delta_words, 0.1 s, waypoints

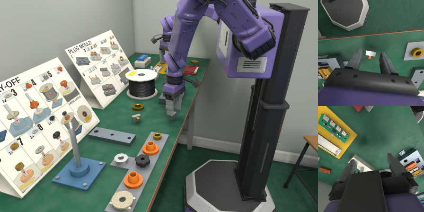R 49 448 1334, 0 100 -1, 60 -1 -80, 94. L 59 503 898, 0 100 0, -55 0 -83, 52. Base. Camera 553, 0 48 88, 100 1 0

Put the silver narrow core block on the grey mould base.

R left 1 away 2 tipaway 0 L down 2 near 1 tipaway 0 B500500499
